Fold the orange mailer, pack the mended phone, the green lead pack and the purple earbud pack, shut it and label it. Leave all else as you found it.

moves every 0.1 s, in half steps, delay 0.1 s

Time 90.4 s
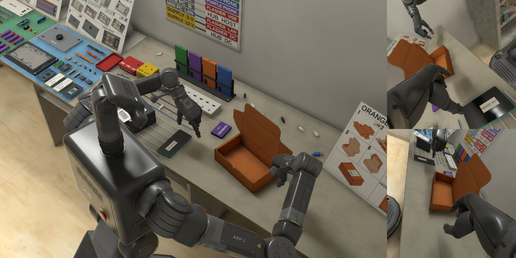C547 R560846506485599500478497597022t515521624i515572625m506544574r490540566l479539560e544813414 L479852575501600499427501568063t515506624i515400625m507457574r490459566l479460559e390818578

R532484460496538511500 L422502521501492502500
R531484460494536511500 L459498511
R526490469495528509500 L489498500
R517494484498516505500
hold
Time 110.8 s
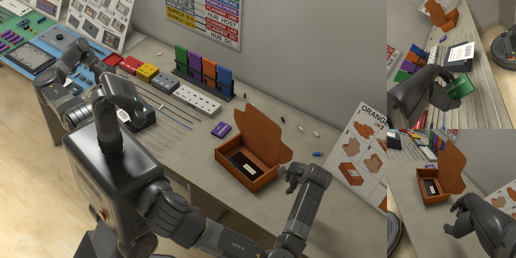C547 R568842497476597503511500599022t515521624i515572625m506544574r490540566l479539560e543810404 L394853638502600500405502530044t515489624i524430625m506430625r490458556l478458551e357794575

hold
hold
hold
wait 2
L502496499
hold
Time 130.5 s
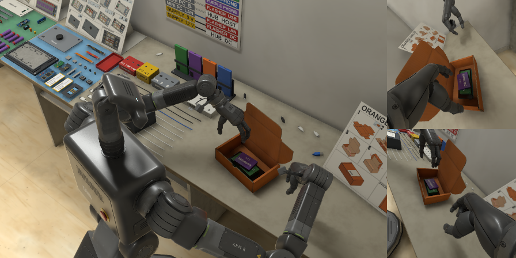C547 R568843497475597503511500599022t515521624i515572625m506544574r490540566l479539560e543810404 L522844559504599490409508542085t515503624i524404626m506403625r490460566l479461559e426821573

L462484543488464499500
L461484541487464499500
L463482540487462499500
L461482541488462499500
L460482539488462499500
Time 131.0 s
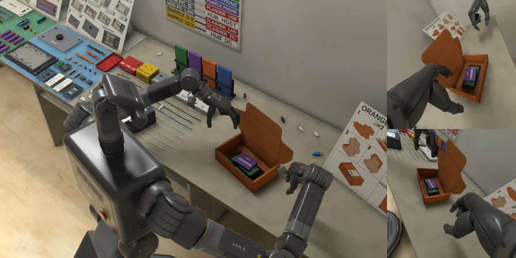C547 R568843497475597503511500599022t515521624i515572625m506544574r490540566l479539560e543811404 L513840569510598481401512509085t515503624i524404625m506403625r490460566l479461559e412823575

L460482539488462499500
L460482539487464499500
L461484541487464499500
L461484541488462499500
L461482541488462499500
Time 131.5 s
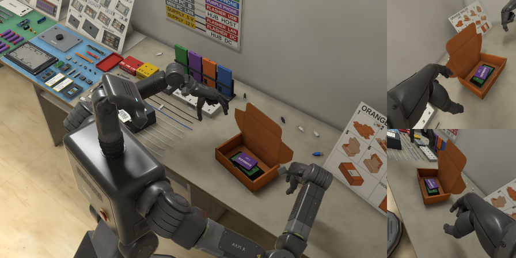C547 R568843497475597503511500599022t515521624i515572625m506544574r490540566l479539560e543811404 L504836579518595475404512476085t515503624i524404626m506403625r490460566l479461559e400823576

L462482538488464499500
L462482538487464499500
L460482539487462499500
L461482537488462499500
L463484536489464500500
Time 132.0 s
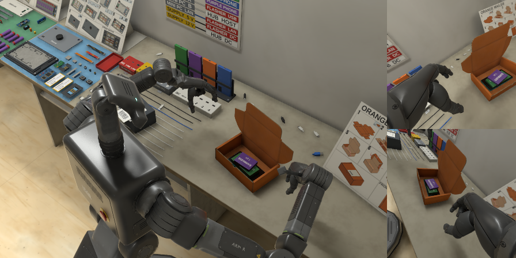C547 R568843497475597503511500599022t515521624i515572625m506544574r490540566l479539560e543811405 L496832589528592472417509445085t515503624i524404625m506403625r490460566l479461559e391822575

L475488522494478501500
L489494509
L498498501500498500500
hold
hold
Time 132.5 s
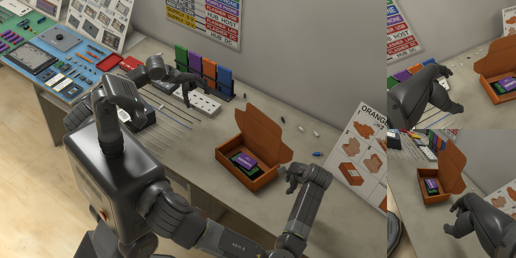C547 R568843497476597503511500599022t515521624i515572625m506544574r490540566l479539560e543811405 L491830595533591473428506431085t515503624i524404625m506403625r490460566l479461559e387821575

hold
hold
hold
L498500496
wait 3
L499498498i499499500m500501500
Lt500502500i498497500m499512499
Lt500505499i495494499m498540483
Lt500508499i494494499m499547464
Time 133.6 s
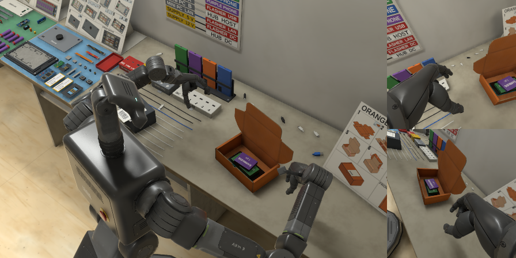C547 R568843497476597503511500599022t515521624i515572625m506544574r490540566l479539560e543811405 L491830594533591473428506431085t515504624i523402625m506406625r490460566l479461559e387821575

Lt500507499i494494499m501538453
Li496497499
hold
Lm500501495
Lm500500498
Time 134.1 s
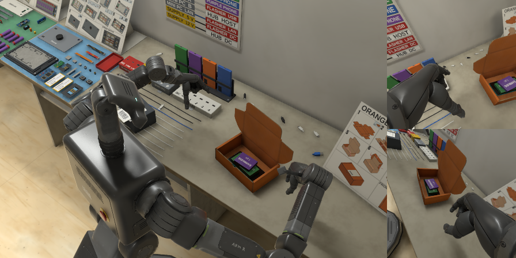C547 R568843497476597503511500599022t515521624i515572625m506544574r490540566l479539560e543811405 L491830594533591473428506431071t515512623i516396624m506457576r490460566l479461559e387821575

R489486509501508497500t500504500i500496500 L506498499493500494500t500495501i500505501
R470464531504522494500i500495499m500500499r500500499 L522502501484500483500t500489501i500511501
R454444549506532493500t500501500i500498500m500499500r499500500 L534504503475498474500t500488501i500512501
R447436558508536492500t500501500i500498500 L539506500469498470500t500487500
R449436557508536492500t501508498i501491498m500500499r500500498l500501498 L539506500469496470500t500488500i500508499
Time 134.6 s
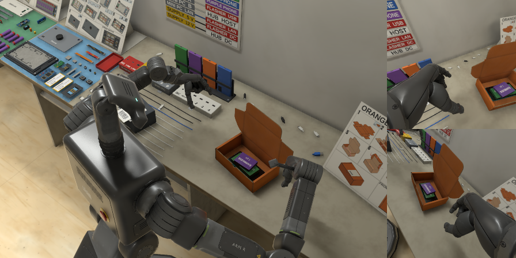C547 R563837502479598507523498597016t515525624i515568625m506544574r490540566l479539560e543810404 L495831594541584465428506431055t515502624i515407626m506457574r490460566l479461559e389824573

R449438557508536492500t500501500i500499500m500501500r501500500l500501500 L539508500471496469500t500487500i500510500
R449438557508536492500t500507499i500494499m500501499r500500499l500500499 L530506500476498476500t500487500i500510500
R450440561508536492500t499497501i499505501m500500501r500500501l500500501 L515502500t500489500i500512500
R459446571508534494500 Lt500490500i500511500
R469458584507530495500t500496501 Lt500495500i500507500
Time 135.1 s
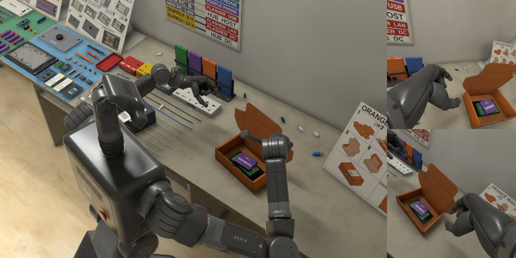C547 R551822518490598518551489585009t515529623i516564625m506544573r490540565l479539559e545810416 L504832594557564449431505428030t515484624i515421626m506457574r490460566l479461559e394831568

R478464593505528496500 L499498498t500496499i500506499m500500499
R479468597504528494500 Lt500501500i499503500m500499500
R479468597506528493500 Lt500500501i499501500
R479468597506528493500 Lt501493499i501508498m500500499r500500499l500500499
R497476589504522494500 Lt500498500i500501500m500500501r500500501l501500500
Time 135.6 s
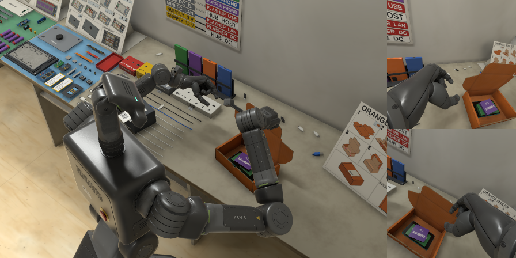C547 R546813541500597524570483569015t515525624i515568625m506543574r490540566l478540559e544809444 L504832594557564449431505428021t515479624i515429626m506456574r490460566l479461559e394831568

R528488579503514497500e483470566 Lt500496499i500504499r500500501
R543510553 Lt500493499i500507499m500500499r500500498l500500499
R530530524502502499500 Lt500501500i500499500m500500501r500500499l500500501
R510544502 Lr500500501
R500548496 Lm500500501r500500501l500500501
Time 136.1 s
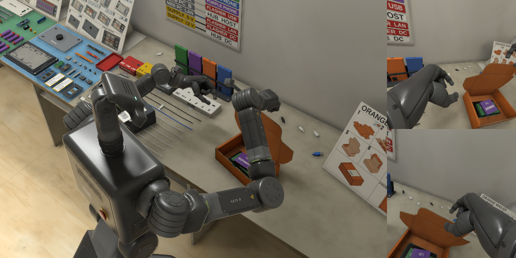C547 R551813558505597525577480561015t515525624i515568625m506543574r490540566l478540559e540804459 L504832594557564449431505428010t515471623i516437624m506457573r490460565l479461559e394831568

R499538494502500499500
R500520496
R501504497
hold
hold
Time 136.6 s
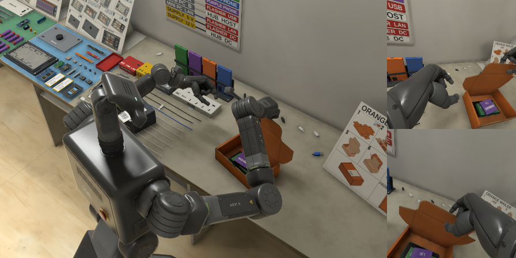C547 R551820558505596526577480561015t515525624i515568625m506543574r490540566l478540559e539809457 L504832594557564449431505428017t515476624i516431625m506456574r490460566l478461560e394831568

hold
hold
R500498496
R500496496 L500496496
hold
R500496496
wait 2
Rt500505500i500496500
hold
Rt500505500i500496500
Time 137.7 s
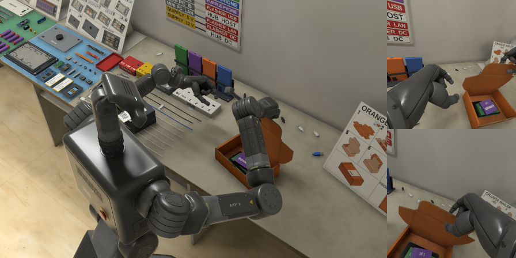C547 R551820558505596526577479561014t515526624i515568625m506543574r490540566l478540559e539809457 L504832594557564449431505428017t515476624i516431625m506456574r490460566l478461560e394831568

Rt500504500i500496500
Rt500504500i500496500
Rt500504500i500496500
Rt500504500i501496500
Rt500504500i501496500
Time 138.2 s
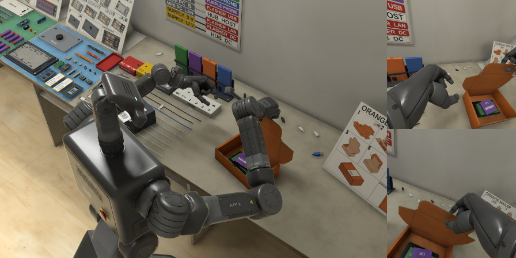C547 R551820558505596526577480561004t515533624i516561625m506543574r490540566l478540559e539809457 L504832594557564449431505428017t515476624i516431625m506456574r490460566l479461560e394831568

Rt499504500i500496500
Rt500504500i500496500
Rt500504500i500495500
Rt500504500i500495500
Ri500497500
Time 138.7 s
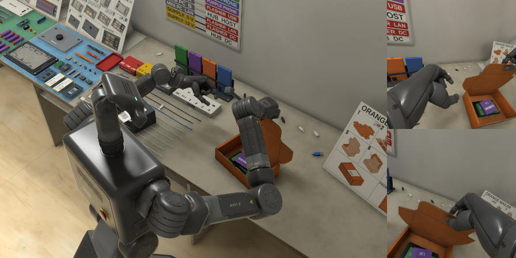C547 R551820558505596526577480561000t515539624i516556626m506543574r490540566l478540559e539809457 L504832594557564449431505428017t515476624i516431625m506456574r490460566l478461560e394831568

Rt500506497i501494497m500500499r500500499
Rt501512495i502487494m500500497r500500497l500500498
Rt502517493i503483492l501500497
Rt502516494i503485494m500500497r500500497
Ri503485494m500500497r500500497l501501498
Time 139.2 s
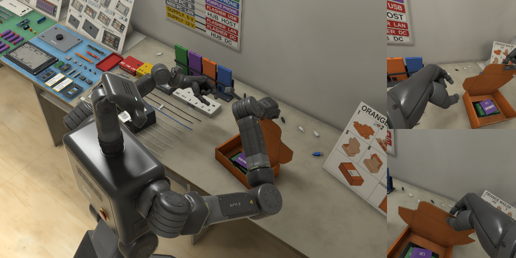C547 R551820558505596526577480561000t515541624i516554625m506543572r490540564l478540558e539809457 L504832594557564449431505428017t515476624i516431625m506456574r490460566l478461560e394831568

R492498492506500493500m500500497l501500498
R480502480515500480500m500500497r500500497l500500498
R470510472523500472500
R470514472526502469500m500500497r500501497l500500498
R474518476526502469500e490542457
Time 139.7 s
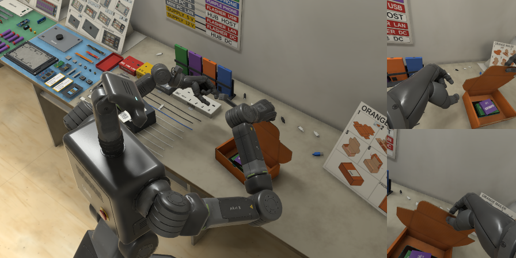C547 R548821556515593534574466558000t516542624i518554625m506544568r490540560l479540555e538813452 L504832594557564449431505428017t515476624i516431625m506456574r490460566l478461560e394831568

R481524482523500468500i501483493m500500497r500501498l500501498e489538459
R485530485523500468500e484540459
R487538486524500470500t501512495m500501498r499501498l500501498
R486544484524500470500
R488550483522500471500 L504500498
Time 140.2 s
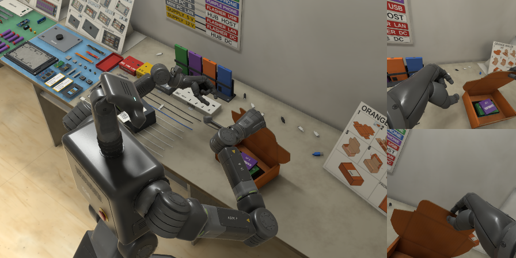C547 R543823552539575553560435546000t516544623i516556626m506544564r490541557l478541552e535823442 L504831594557564449431505428017t515476624i516431625m506456574r490460566l479461560e394831568

R491548489516502476500t501510496m500501499r500502499l500501499
R500538496508502488500
hold
hold
R507524501
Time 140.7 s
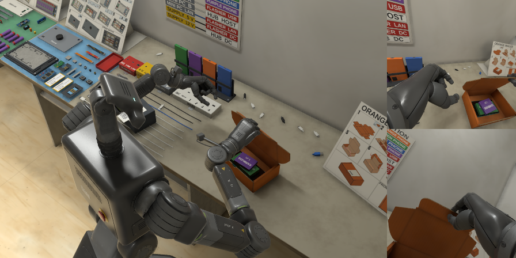C547 R541826550551559563548420536000t516549621i515560627m506545563r490543555l478542550e530830436 L504831593557564449431505428017t515476624i516431625m506456574r490460566l478461560e394831568

hold
R504526500t500504498i502485495
R499534494t500501499i500496499
R495544489t500499500i500501500
R495546489t500498501e494510487
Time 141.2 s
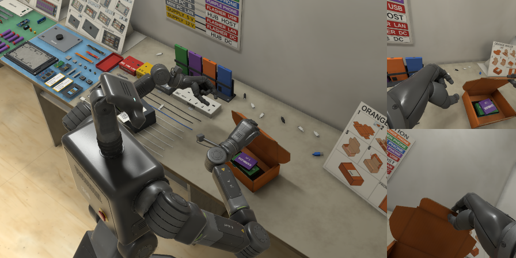C547 R540828550551559562548420536000t516549620i515561627m506546563r490543555l478542550e530831436 L504831593557564449431505428017t515476624i516431625m506456574r490460566l479461560e394831568

R497550493t500497501i500499499
R503550497t500496501i500496499
R504548498t499490501i500495497m500499503r500499502l500499501
R509544500t499482502i501495496m500499504r500498506l501498505
R512540503t499483503i501493496m500499507r500498504l500498504
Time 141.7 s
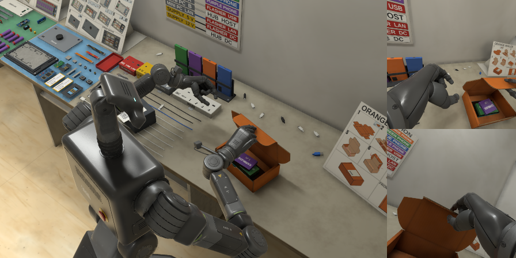C547 R538835548551559563548420536001t516544622i514575628m506545563r490543556l478542551e528833434 L504831593557564449431505428017t515476624i516431625m506456574r490460566l478461560e394831568

R516534506t500487502i502491496m500500506r500498507l501498506
R513520501495500504500t500493501i502486497m500500506
R496486482496500506500i502482497m500499505r500499505l501499504
R487458460497498512500t500498500i502480497r500500502e519486474
R502452445496494526500i501485498r500500502e534472452
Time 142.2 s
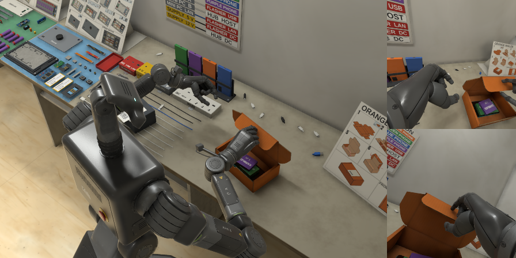C547 R539838548551560562548421537018t515526624i515574624m506544573r490540564l479539558e527834433 L504831594557564449431505428017t515476624i516431625m506456574r490460566l478461560e394831568

R525458439496490537500r500500501e545458434
R540460437498488540500i500495500e548450424
R540462437500486539500i500499501e544444422
R540462437501486541500i500502502e541436419
R542468442501488541500i499504502e534432419
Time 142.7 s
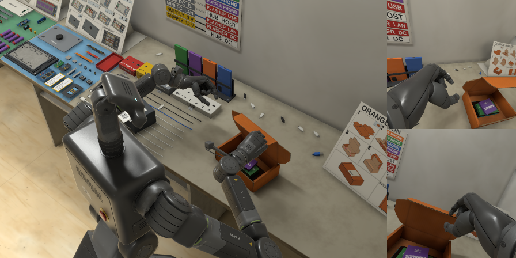C547 R543828534527572564565437543012t515525624i516560623m506543574r490540566l479539559e537824417 L504832594557564449431505428017t515476624i516431625m506456574r490460566l479461560e394831568

R551484451501490541500i499506502
R560500463502494540500i499506501
R567512468503496542500
R569516472503496542500i500503500 L505500498499500498500
R569516472503496542500 L527508492494500496500
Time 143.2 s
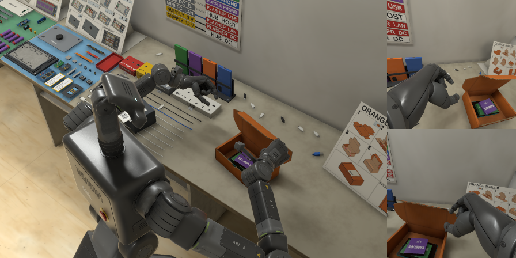C547 R555825523495574567579462548016t515525624i515568625m506543574r490540566l479539559e542810400 L504831594557564449431505428017t515476624i516431625m506456574r490460566l479461560e394831568

R567516473505496541500 L549514487490500493500
R564520476505496541500 L560518487489500494500
R560526487507496541500 L560516487489500494500
R545538517512496538500e517482530 L560516487489500494500
R531548541516498532500e511514550 L553514487489500494500
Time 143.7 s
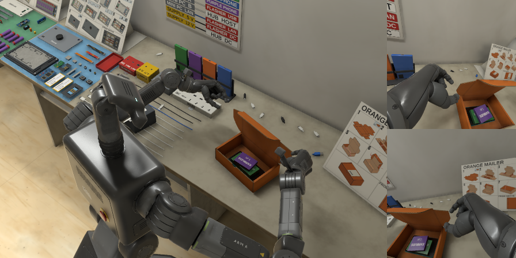C547 R571830517468565569586490550016t515525624i515569625m506543574r490540566l479539559e545799395 L515835591560558444430503428017t515476624i516431625m506456574r490460566l478461560e403833566

R514536537513500520500 L532510493
L510502498497500497500
R497498499
hold
hold
